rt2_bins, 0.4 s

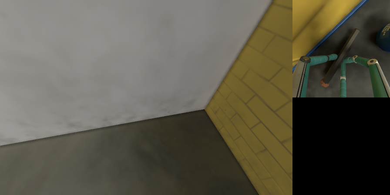R 799 -76 991, 26 2 -97, -95 -20 -26, 13, tips 0 -18 199, 4 9 196, -5 9 196. Base. Camera 2137 -1654 1567, -22 -62 -75, -94 33 1

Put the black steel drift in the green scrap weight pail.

0 110 135 177 125 123 131 255 128 128 128 128 128 128 128 128 128 128 128 128
